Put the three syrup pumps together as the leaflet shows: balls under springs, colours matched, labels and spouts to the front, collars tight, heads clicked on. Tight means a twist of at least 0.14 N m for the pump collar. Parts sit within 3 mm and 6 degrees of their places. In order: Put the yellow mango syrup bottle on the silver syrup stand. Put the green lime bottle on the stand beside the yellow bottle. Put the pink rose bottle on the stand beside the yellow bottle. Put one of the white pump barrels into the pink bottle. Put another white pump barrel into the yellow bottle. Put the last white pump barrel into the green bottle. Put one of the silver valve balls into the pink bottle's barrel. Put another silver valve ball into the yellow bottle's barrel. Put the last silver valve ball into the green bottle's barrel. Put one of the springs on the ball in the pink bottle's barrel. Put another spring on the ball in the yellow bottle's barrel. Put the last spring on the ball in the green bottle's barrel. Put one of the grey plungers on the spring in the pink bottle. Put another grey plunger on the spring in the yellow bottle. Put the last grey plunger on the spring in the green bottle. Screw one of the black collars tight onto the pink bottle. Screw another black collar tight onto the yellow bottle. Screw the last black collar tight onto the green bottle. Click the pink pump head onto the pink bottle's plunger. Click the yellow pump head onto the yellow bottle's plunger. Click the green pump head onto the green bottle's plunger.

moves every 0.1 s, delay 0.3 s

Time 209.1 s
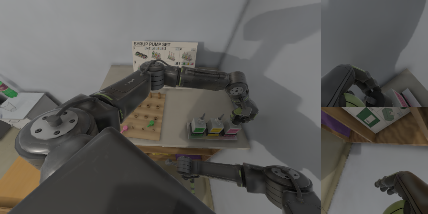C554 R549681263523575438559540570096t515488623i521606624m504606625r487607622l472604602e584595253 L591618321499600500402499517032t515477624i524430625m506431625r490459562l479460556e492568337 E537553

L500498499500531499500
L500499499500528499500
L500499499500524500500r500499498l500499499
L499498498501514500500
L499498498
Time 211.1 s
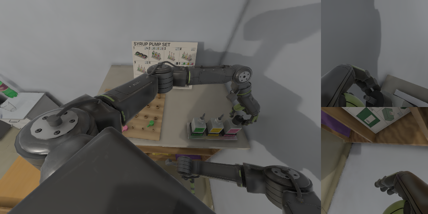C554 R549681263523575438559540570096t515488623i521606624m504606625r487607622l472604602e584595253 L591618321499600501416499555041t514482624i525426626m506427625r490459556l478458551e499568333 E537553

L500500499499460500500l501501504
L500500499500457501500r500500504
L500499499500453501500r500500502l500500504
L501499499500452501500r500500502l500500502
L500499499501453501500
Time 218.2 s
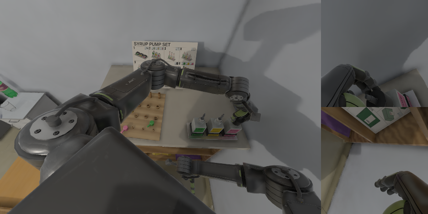C554 R549681263523575438559540570096t515488623i521606624m504606625r487607622l472604602e585595253 L591618321499600500401499488031t516476624i523429625m506431625r490460563l479461557e492566337 E537553

L500498499500537499500
L500499499500533499500r500499498l500499498
L500499499500529499500
L500499499500527499500
L499498498500521499500r499499499l500499499
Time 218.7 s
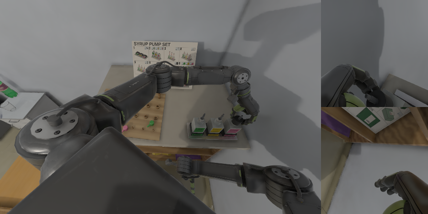C554 R549681263523575438559540570096t515488623i521606624m504606625r487607622l472604602e584595253 L591618321499600500421499561031t515476624i523429625m506432625r490460559l479460553e499569333 E537553

L499498498
L499499499501503500500
Li500508499r500499499
L499499499500500500500
hold
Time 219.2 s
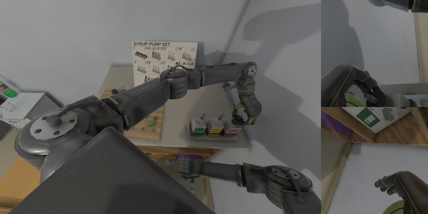C554 R549681263523575438559540570096t515488623i521606624m504606625r487607622l472604602e584595253 L591618321500600499452501588031t515476624i523429625m506432625r490458557l478459551e510567325 E537553

hold
hold
L498498498500499500500t500493499i499504499m500503499
L498498498500497500500t501500500i499500500m500501500
L498498499500492500500t500502500i500498500m500498500
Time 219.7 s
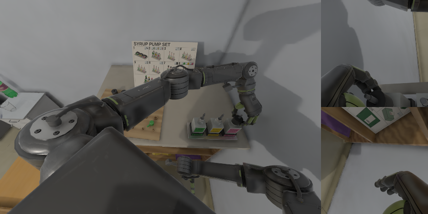C554 R549681263523575438559540570096t515488623i521606624m504606625r487607622l472604602e584595253 L591618321500600500452500588031t515476624i524429626m506432625r490458556l478459551e511567325 E537553

L498499499500484500500t500504500i500496500m500496500e483503514
L498499499500472500500t500504500i501495500m500495500
L498498500500461500500
L498498499500458500500t500501500m500497500r500500501
L499498498499460500500i499500500r500502503l500501504
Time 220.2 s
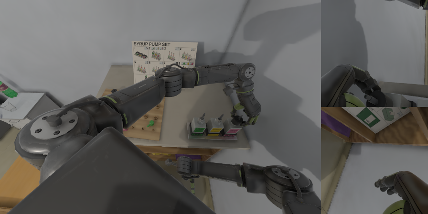C554 R549681263523575438559540570096t515488623i521606624m504606625r487607622l472604602e584595253 L591618321499600500437499577037t515480624i524426626m506429625r490458556l478459551e506568328 E537553

L500499498499462500500i499501500r500502506l500501503e487499507
L500499499499461501500r500501504l501502506e493507501
L500499499500460501500r500500503l501501504
L500499499500457501500r500500502l500500503
L500500499500454500500r500500502l500500502
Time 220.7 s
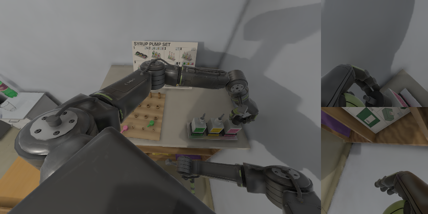C554 R549681263523575438559540570096t515488623i521606624m504606625r487607622l472604602e585595253 L591618321500600500402500521042t515482624i524424626m506425625r490459559l478459554e492567337 E537553

L500500499501452501500r500500502
L500500499501452501500r500500502
L500499499501457501500r500500502l500500501
L499499499500466501500r500500502e525500482
L499500499500480501500
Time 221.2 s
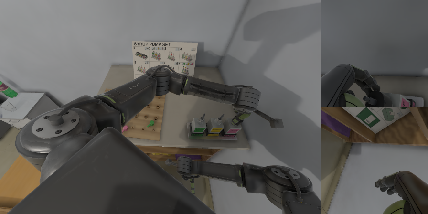C554 R549681263523575438559540570096t515488623i521606624m504606625r487607622l472604602e584595253 L591618321500600500424500436042t515482624i523425626m506425625r490460564l479461559e497571333 E537553

L499499500
hold
hold
L499500500500502501500t500495500i500506500m500505500
L499500500500504500500
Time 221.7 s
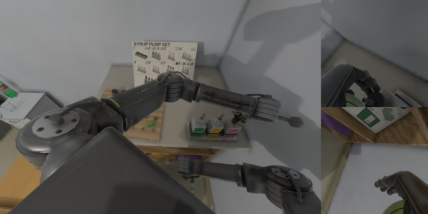C554 R549681263523575438559540570096t515488623i521606624m504606625r487607622l472604602e584595253 L591618321500600500456500410042t515482624i523425626m506425625r490460566l478461559e507572326 E537553

L499500500500507500500t500495500i500506500m500505500
L499500499500514500500t500501500i500501500m500505500
L499499499500530500500t500499500i500502500m501500500
L499499500500546499500t500494499i500504499m500502499r500500499e470495522
L499499500500550499500t501487498i499507499m500502499r500500497l501500498
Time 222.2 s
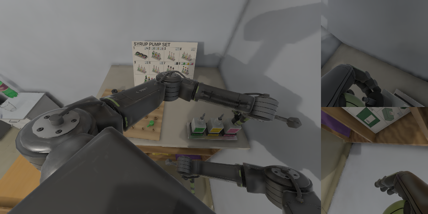C554 R549681263523575438559540570096t515488623i521606624m504606625r487607622l472604602e584595253 L591618321500600500448500414034t515479625i524429626m506430625r490460566l478461559e506572327 E537553

L499498499499549499500t501485497i499508498m500506498e477488516
L499497498499545499500i499509498r500500497l501500497
L500498499499540498500t500486497i499510498m500508498r500500497
L500498499499538498500l501500498
L500498500500538499500m500507498r500500497l500500498
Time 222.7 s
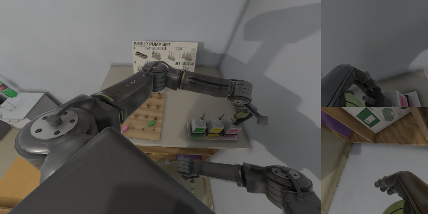C554 R549681263523575438559540570096t515488623i521606624m504606625r487607622l472604602e585595253 L591619321499600500402499480032t516477624i524429626m506431625r490460564l479461558e494569336 E537553

L500498499500539499500l500500498
L500498499500539499500
L500498499500535499500r500499497l500499498e525496486
L500499498500531499500
L500499499501528499500
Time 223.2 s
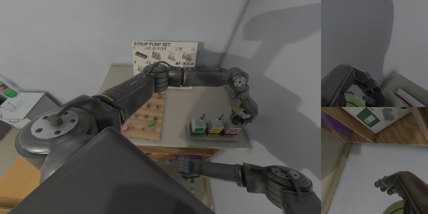C554 R549681263523575438559540570096t515488623i521606624m504606625r487607622l472604602e584595253 L591619321499600500413499550031t515477625i524430626m506432625r490460560l479460554e495569335 E537553

L499499499500525499500r499499498l500499498
L499498499500515500500
hold
L499499499501501500500m500506498r500498499
hold
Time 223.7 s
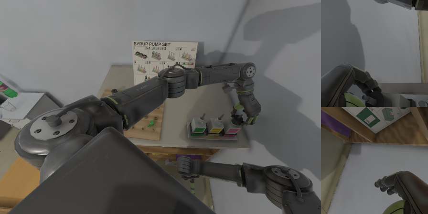C554 R549681263523575438559540570096t515488623i521606624m504606625r487607622l472604602e584595253 L591619321500600499450501587031t515477624i524430626m506432625r490459557l478459552e509567326 E537553

hold
hold
L499498498500499500500t500489498i499507499m500505499
L499497498500497500500t500496499i500502499m500502499
L498497499500492500500t500501500i500499500m500499500
L498498500499485500500t500503500i500497500m500497500
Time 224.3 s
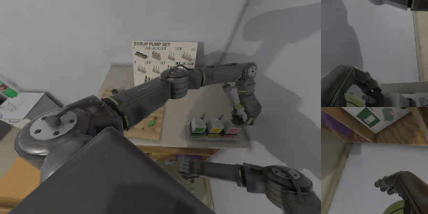C554 R549681263523575438559540570096t515488623i521606624m504606625r487607622l472604602e584595253 L591619321500600500452500588031t515477624i524430626m506432625r490457555l478459551e511566325 E537553

L498499500500472500500t500505500i500495500m500495500e472504520
L498499499500461500500t501505500i500494500m500494500r500502504l500500503
L498498499500459500500t500502500i500497500l500501503
L499498498499461500500m500498500r500502507l501502506
L500499498499463500500r500500504l500501503
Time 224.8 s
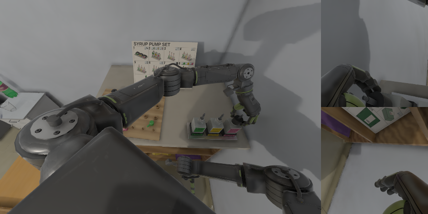C554 R549681263523575438559540570096t515488623i521606624m504606625r487607622l472604602e584595253 L591619321499600500431499573038t515480625i524427626m506428625r490457555l478459551e503568331 E537553

L499500498500463501500t500499500r500500503l500500503e492503503
L499499499500462501500i500501499r500500502l500500502
L500499499500459501500r500500502
L500499499500456500500r500500502
L500500499500454500500r500500502l501500501
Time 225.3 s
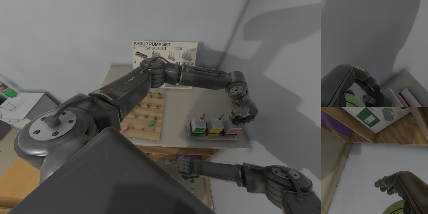C554 R549681263523575438559540570096t515488623i521606624m504606625r487607622l472604602e584595253 L591618321500600500400500509044t515483625i524424626m506424625r490459562l478460557e492566337 E537553

L500500499500453501500
L500499499500456501500r500501501
L500499499500462501500l500501501
L499500499501475502500
hold
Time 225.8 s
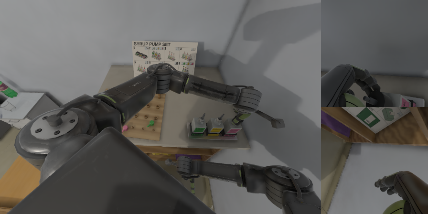C554 R549681263523575438559540570096t515488623i521606624m504606625r487607622l472604602e585595253 L591618321501600499420500440043t515482625i524425625m506424625r490459565l479460559e500569333 E537553

L498499499500498501500
L498499500
Lt500497500i500501500m500503500
L500499500500501500500t500495500i500504500m500505500
L500499500500503500500t500495500m500505500
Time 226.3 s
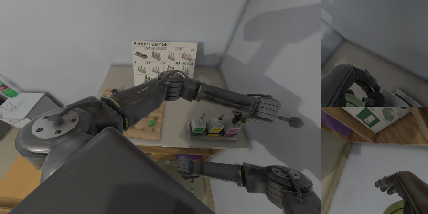C554 R549681263523575438559540570096t515488623i521606624m504606625r487607622l472604602e584595253 L591618321500600500456500410043t515482625i524425625m506424625r490460566l479461560e507571327 E537553

L499499500500507500500t500495500i500504500m500505500
L499499499500511499500t500501500i500504500m500505500
L500499499500525499500m500501500
L499500500500542499500t500495499i499500500m500502499e474495520
L498499499500551499500t500487498i499501500m500503499r500499498l501499498
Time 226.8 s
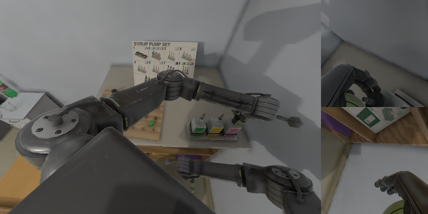C554 R549681263523575438559540570096t515488623i521606624m504606625r487607622l472604602e584595253 L591618321499600500452500413035t515478625i524428625m506429626r490460566l479461560e506571327 E537553

L498499498500553499500t500482496i499504499m500506498r500500497e475487518
L499499499499548499500i499506499m500507498l501500497e486478513
L500498499499541499500i499508498m500509497r500500497l501500497e494482507
L500498499499538499500t500487497r500500497
L500498500500537499500r500500497l500500498e504503497
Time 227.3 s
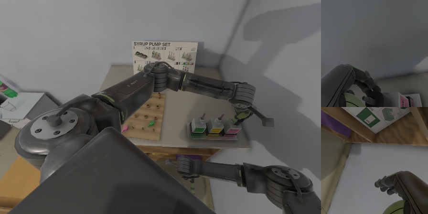C554 R549681263523575438559540570096t515488623i521606624m504606625r487607622l472604602e585595253 L591619321499600501405499469032t516476624i524429625m506429626r490459564l479461558e494567336 E537553

L500498500500536499500r500500497l500500498
L500498499500536499500
L500499498499535499500t499486497r500499497l500499498
L500499498500532499500
L500499499501529499500t499488497i500506499m500507498l500499498
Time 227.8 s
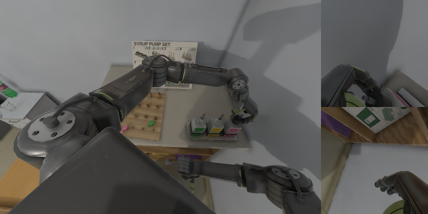C554 R549681263523575438559540570096t515488623i521606624m504606625r487607622l472604602e584595253 L591619321499600500408499540032t516476624i524429625m506430625r490460560l479461555e495564336 E537553

L500499499501527499500t499490498i500505499m500506498r499499498
L499499499500520500500l500499499
L499499499500509500500t500489498m500507498r500499499l500499499
L499498499t500490498r500498499
hold
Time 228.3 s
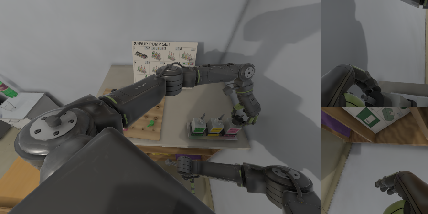C554 R549681263523575438559540570096t515488623i521606624m504606625r487607622l472604602e584595253 L591619321500600500445500584032t515477624i524429625m506430625r490459557l479459552e508566327 E537553

Lm500506498
hold
Li499504499
L499499499500499500500t500495499i500502500m500503499
L498498499500498500500t500501500i500499500m500499500
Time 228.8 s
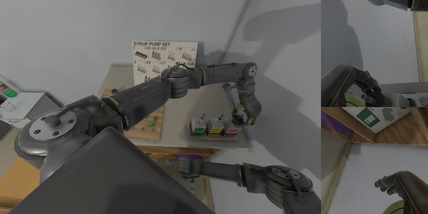C554 R549681263523575438559540570096t515488623i521606624m504606625r487607622l472604602e584595253 L591619321500600500452500588032t515477624i524430625m506430626r490457556l478458551e511566325 E537553

L498498498500494500500t500502500i500498500m500498500
L498498499500489500500t500504500i500496500m500496500e487499511
L498499499500478500500i500496500m500496500
L499499500500464500500t500503500i500498500
L498499499500459500500r500501502l500501501
L498498498499461500500r500504503l501503503
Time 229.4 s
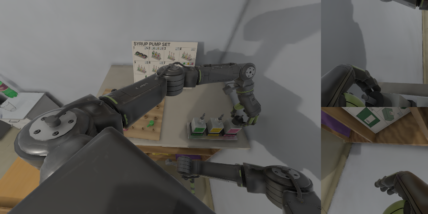C554 R549681263523575438559540570096t515488623i521606624m504606625r487607622l472604602e584595253 L591619321500600500441499580039t515480624i524426625m506426626r490457556l478458551e507566328 E537553

L499498498499464500500r500501505l501502505
L500499498499464501500r500501504e491496505
L500499498500464501500r500500503l500500502e496513499
L499500499500462501500r500500502l500500502e501524494
L500500500500458500500i499500500r500500502l500501502
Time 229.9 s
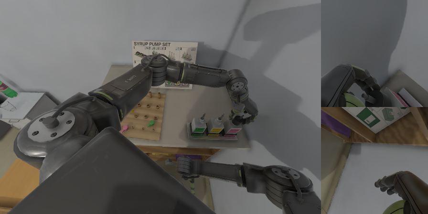C554 R549681263523575438559540570096t515488623i521606624m504606625r487607622l472604602e585595253 L591619321500600500404500529042t515482624i524425625m506424626r490460559l479461554e493563337 E537553

L500499499500455500500r500500502l500500502
L500499499500453501500r500500502l500500502e525499486
L500500499500454502500r500500502l501500502
L500499500501459502500r500500502
L499500499501467501500
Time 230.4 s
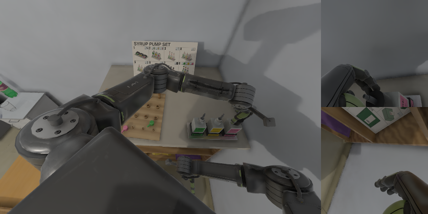C554 R549681263523575438559540570096t515488623i521606624m504606625r487607622l472604602e585595253 L591619321501600499415500448042t515482624i523425625m506424626r490459563l478461558e495570335 E537553

L499500499501481501500r500500501
hold
L498499500500499501500
hold
Lt500495500i500504500m500506499
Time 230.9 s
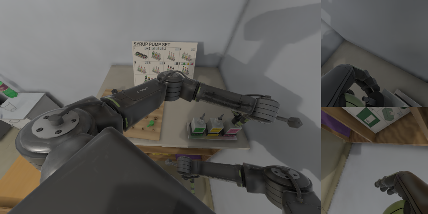C554 R549681263523575438559540570096t515488623i521606624m504606625r487607622l472604602e584595253 L591619321501600500456500410042t515482624i523425625m506424626r490459566l479461559e507571327 E537553

L499498499500502500500
L499498500500504500500t500495500i500505500m500506500
L499499500500508500500t500501500i500502500m500505500
L500499499500516500500t500501500i500499500m500505500e490497509
L499499499500532499500t500496499i500502499m500501499
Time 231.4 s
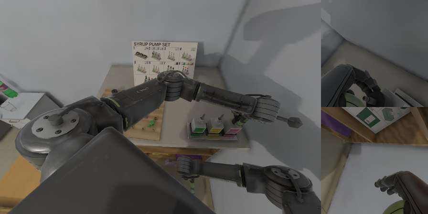C554 R549681263523575438559540570096t515488623i521606624m504606625r487607622l472604602e584595253 L591619321500600500455500411035t515479625i523428625m506429625r490459566l479461559e507571327 E537553

L499499499499546499500t501488498i500505499m500502499r500500498l500499498e470494522
L499499499499550499500t501485497i500507499m500504498r500500497l500500497
L499498499500549499500t501485497i499508499m500506498l501500497e480489514
L499498499500545498500t501485496i499510498m500507497r500500497l501500497
L500498499499540498500m500507498r500500497
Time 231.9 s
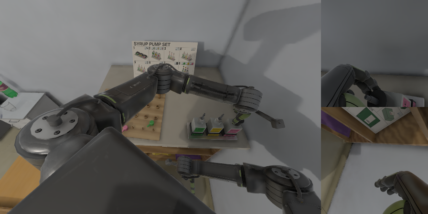C554 R549681263523575438559540570096t515488623i521606624m504606625r487607622l472604602e584595253 L591619321499600500415499448031t515477624i524429625m506432625r490459565l479461558e498569333 E537553

L500498499499538499500t500484496i499511498m500508498l500500498
L500498499500538499500m500507498r500500497l500500498
L500498499500538499500
L500499499500537499500r500499497l500499498
L500499499500534499500
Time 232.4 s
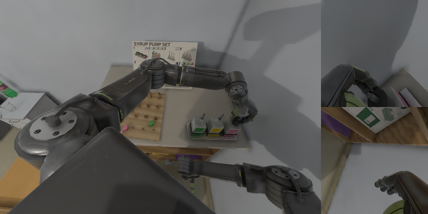C554 R549681263523575438559540570096t515488623i521606624m504606625r487607622l472604602e584595253 L591619321499600500403499524030t516476624i524429625m506434625r490460560l479461555e492566337 E537553

L500499499500531499500
L499499499500528499500t501489498i499507498m500504498r499499498l500499499
L499499499501525499500
L499499498501516500500m500504499r499499499l500499499
Lr500499499l500499499
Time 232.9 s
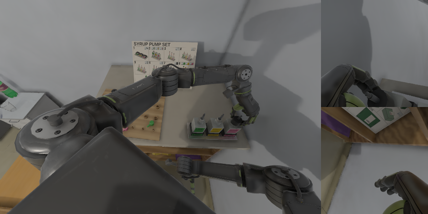C554 R549681263523575438559540570096t515488623i521606624m504606625r487607622l472604602e584595253 L591619321500600499436501577030t515476624i524429626m506434625r490459557l479460552e503569330 E537553

hold
hold
L499499499500499500500t500494499i500504499m500502499
L500498499500497500500t501500500i500501500m500500499
L499498499500491500500t500502500i500498500m500498500
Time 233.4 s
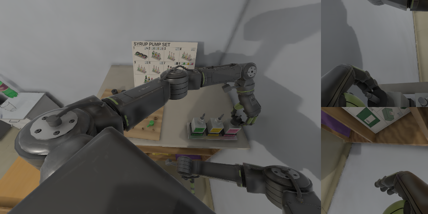C554 R549681263523575438559540570096t515488623i521606624m504606625r487607622l472604602e584595253 L591619321500600500452500588030t515477624i524429625m506434625r490457556l478458551e511567325 E537553

L499499500500484500500t500504500i500496500m500496500e482502514
L498499500500473500500t500504500i500495500m500495501
L498498499500462500500i500497500m500496500
L498498499500459500500t500501500i500499500
L499498499500461500500
